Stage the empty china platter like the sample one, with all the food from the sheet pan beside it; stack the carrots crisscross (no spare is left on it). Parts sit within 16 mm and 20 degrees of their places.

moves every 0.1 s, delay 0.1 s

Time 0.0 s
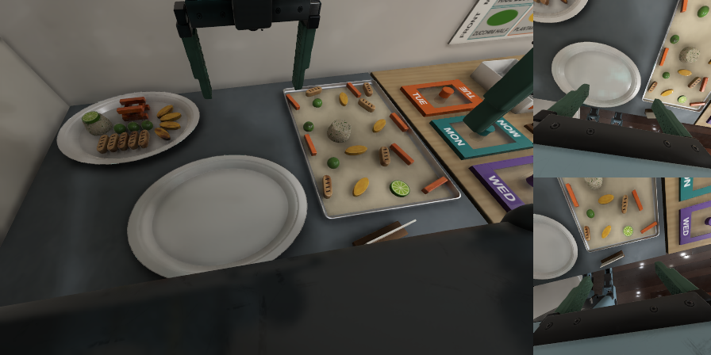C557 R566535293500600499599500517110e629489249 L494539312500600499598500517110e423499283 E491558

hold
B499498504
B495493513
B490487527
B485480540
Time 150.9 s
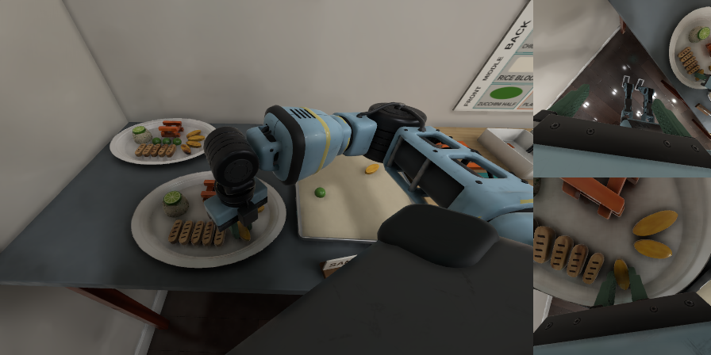C545 R484602309499600500577501564023e557552335 L411528249501600499584500554110e375509191 E468545

hold
hold
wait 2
R500500500
hold
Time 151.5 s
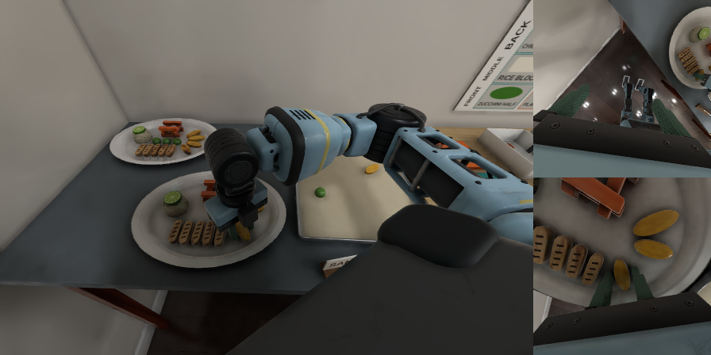C545 R484602309499600500577501564033e557552335 L411528249501600499584500554110e375509191 E468545

hold
R500490500500500499500
R502480501501500499532
R509474505
R519474510500501500500
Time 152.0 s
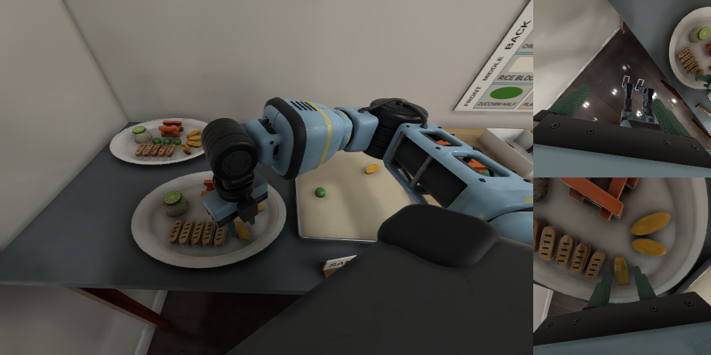C545 R485597309500600501577500564046e557550335 L411528249501600499584500554110e375509191 E468545

R532480518e536486499
R542488523
R546494526
R547497526500501499500
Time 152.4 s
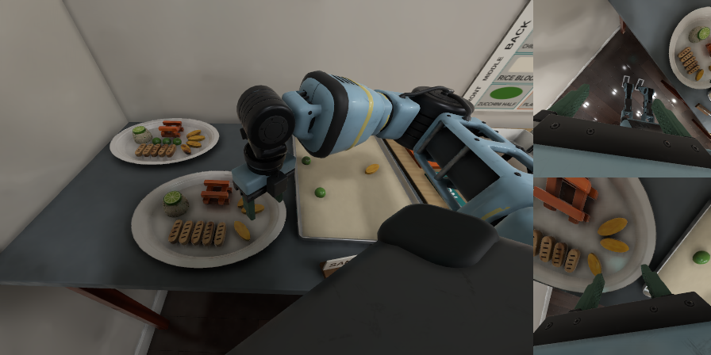C545 R502589319500600500577500564065e577545334 L411528249501600499584500554110e375509191 E468545

R546499526
R546500526
R546500526
R547500526
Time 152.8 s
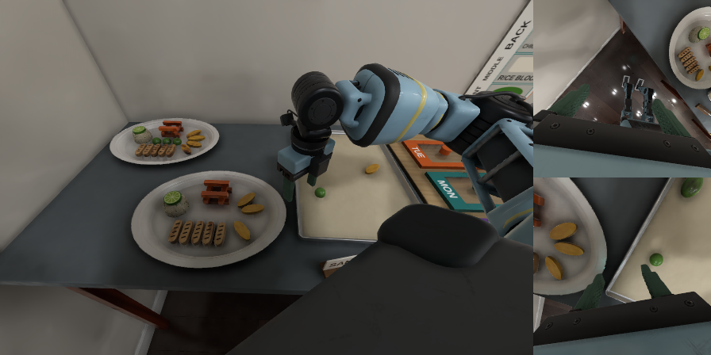C545 R520588329500600500578500563065e594545328 L411528249501600499584500554110e375509191 E468545

R546500526500501500500
R546500526
R546500525
R546499526
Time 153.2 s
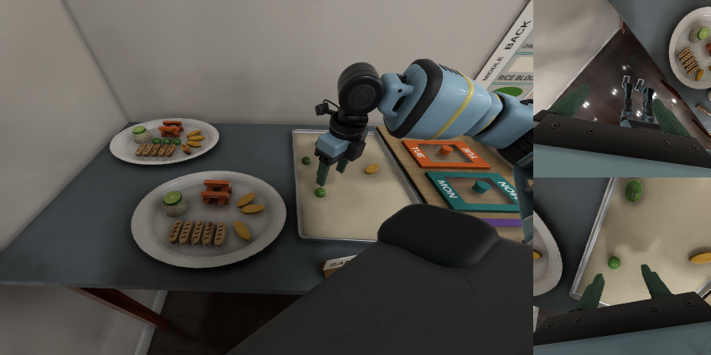C545 R540589341500600500578500562065e611543318 L411528249501600499584500554110e375509191 E468545

R546499526500501499500
R546500525
R546501526
R545502525501501500500
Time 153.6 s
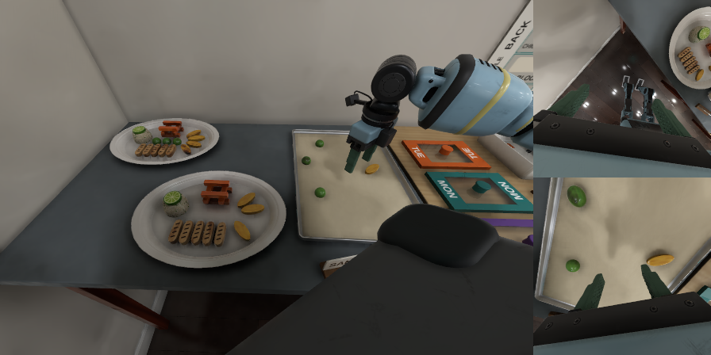C545 R561588353500600499579500562065e621541308 L411528249501600499584500554110e375509191 E468545

R539504521
R530506517
R516504510
R505501503
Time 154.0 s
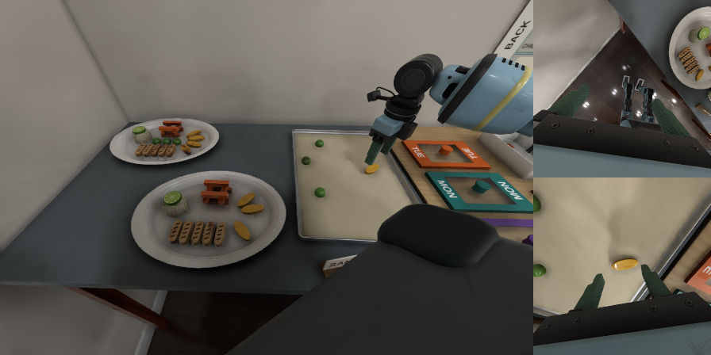C545 R576590361500600500579500561065e626540303 L411528249501600499584500554110e375509191 E468545

hold
hold
R500511500500502500500
R500522500500504500500
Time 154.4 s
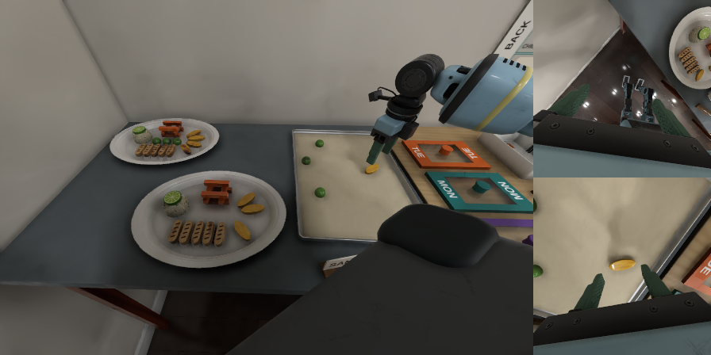C545 R576591362500600501579500561065e626540303 L411528249501600499584500554110e375509191 E468545

R500524499500503500500
R500520499
R500514500
R500508500
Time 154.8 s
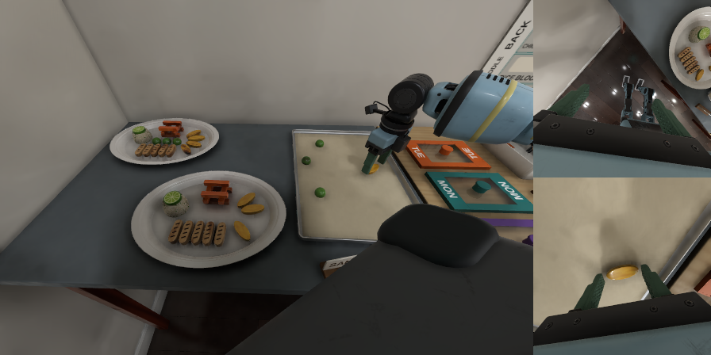C545 R576600361500600500581500558065e626541302 L411528249501600499584500554110e375509191 E468545

R500504500
hold
R500500500
R500500500500500500497
R500500500500500500496
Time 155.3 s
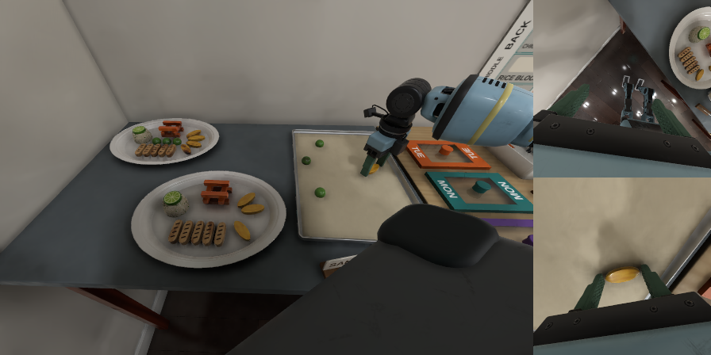C545 R576602361500600500581500558065e626541302 L411528249501600499584500554110e375509191 E468545

R500500500
R500500500500500500497
hold
R500500500500500500497
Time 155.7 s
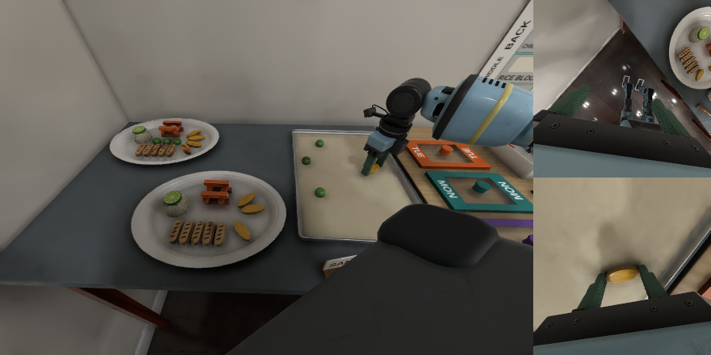C545 R576602361500600500581500558058e626541302 L411528249501600499584500554110e375509191 E468545

hold
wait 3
R500492500
R498483499499501500500
R491476496500504500500
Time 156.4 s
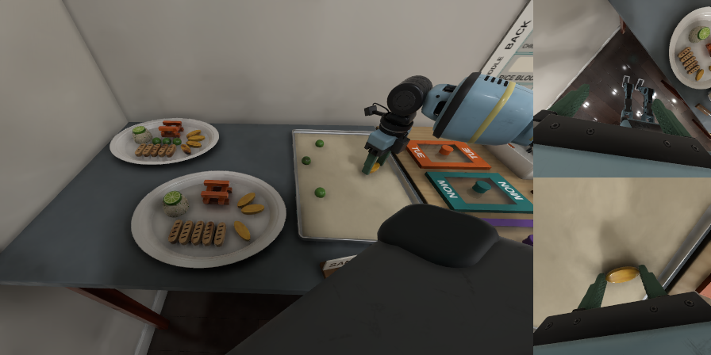C545 R576598361500600500582500557058e626541302 L411528249501600499584500554110e375509191 E468545

R482473491500507500500
R470477484500510500500
R460485480500512500500
R456493478500513500500
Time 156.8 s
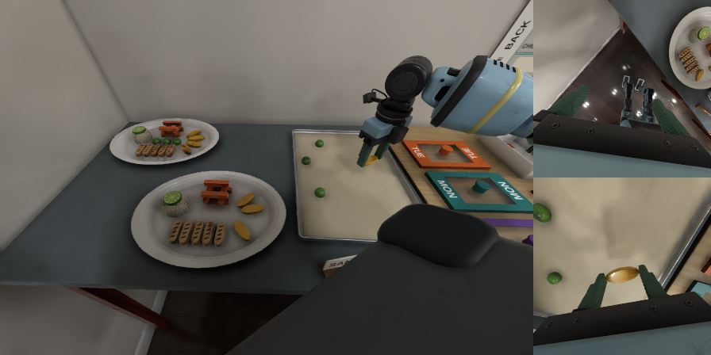C545 R566589356500600500588500547058e624541304 L411528249501600499584500554110e375509191 E468545

R455498478500513501500
R455500478499513501500
R454500477499513500500
R454500477500512500500e475505523
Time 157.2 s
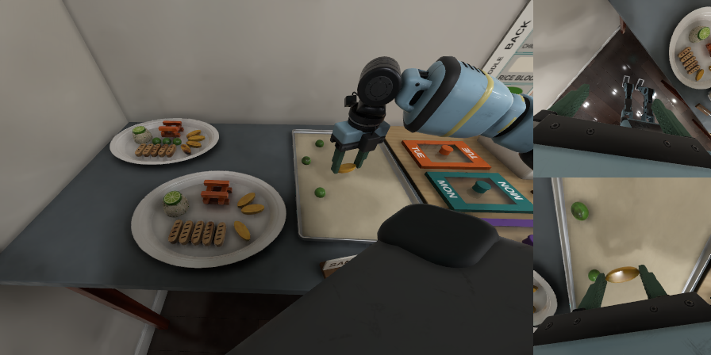C545 R547588346500600500596500529058e617543312 L411528249501600499584500554110e375509191 E468545

R455500478500512501500
R455500478500513501500
R455500477499513500500
R455500477499513500500
